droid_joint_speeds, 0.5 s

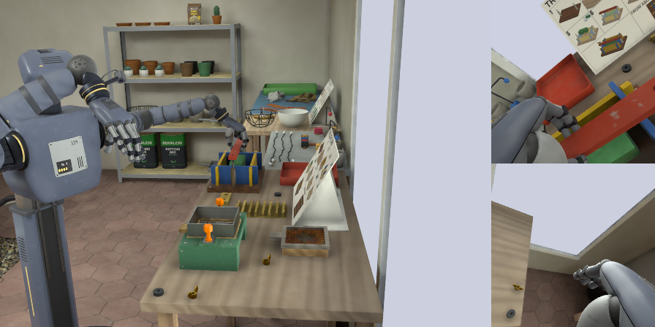R joints 114 35 -76 90 -101 96 -127, 571 -148 395, 0 0 -100, 100 0 0, 96, tips 15 -12 123, 21 106 124, 4 106 125, -13 107 122, -28 104 102. L joints 104 123 -89 88 85 -66 -7, 245 748 158, 0 1 -100, -87 -49 0, 26, tips 15 -27 124, 23 -68 125, 6 -68 125, -10 -43 56, -22 -42 51. Torso joints 677. Base. Camera 1483 -904 704, -56 78 -29, 81 58 -2

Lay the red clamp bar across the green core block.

[0.00, 0.00, 0.00, 0.00, 0.00, 0.00, 0.00, 0.00, 0.000, 0.000, 0.000, 0.000, 0.000, 0.000, 0.000, 0.000, 0.000, 0.000, 0.000, 0.000, 0.000, 0.000, 0.000, 0.01, 0.01, -0.06, 0.00, 0.00, 0.05, 0.00, 0.88, 0.000, 0.000, 0.000, 0.000, 0.000, 0.000, 0.000, 0.000, 0.000, 0.000, 0.000, 0.000, 0.000, 0.000, 0.000, 0.000, 0.000, 0.000, 0.000]
